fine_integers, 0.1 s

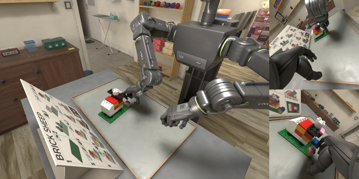R 533 -55 59, 6 0 -100, 24 -97 1, 27, tips 13 12 91, 13 67 91, 5 37 62, -8 34 55, -18 33 50. L 541 216 138, 0 0 -100, -54 84 0, 40, tips 12 -12 104, 20 -65 105, 5 -66 105, -8 -33 55, -18 -32 50. Base. Camera 864 376 535, -52 -62 -59, -77 63 1
53259,-5458,5900,31152,3740,971,2732,1327,1180,9079,1304,6670,9140,525,3674,6203,-821,3357,5545,-1843,3261,5016,54115,21573,13822,-8759,30156,-30,4029,1204,-1247,10441,2025,-6517,10530,533,-6556,10487,-835,-3347,5489,-1805,-3241,4955,0,0,0

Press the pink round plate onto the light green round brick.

53009,-5384,6387,31152,3743,968,2772,1322,1173,9084,1274,6694,9180,527,3670,6162,-825,3359,5465,-1795,3337,4961,54098,21585,13821,-8759,30152,-16,4059,1220,-1214,10442,2029,-6522,10528,537,-6564,10484,-839,-3346,5472,-1785,-3242,4957,12,2,5
